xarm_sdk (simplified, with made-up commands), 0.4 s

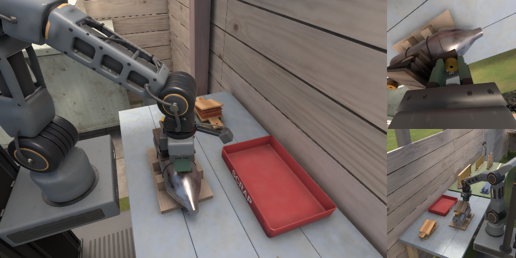R 375 -144 164, 0 0 -100, -27 -96 0, 27. Camera 290 -488 564, 24 73 -64, 95 -32 -1
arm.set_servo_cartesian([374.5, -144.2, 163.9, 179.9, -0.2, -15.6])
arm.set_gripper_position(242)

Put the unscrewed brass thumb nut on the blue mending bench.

arm.set_servo_cartesian([374.5, -144.3, 164.8, 179.8, -0.2, 17.2])
arm.set_gripper_position(4)
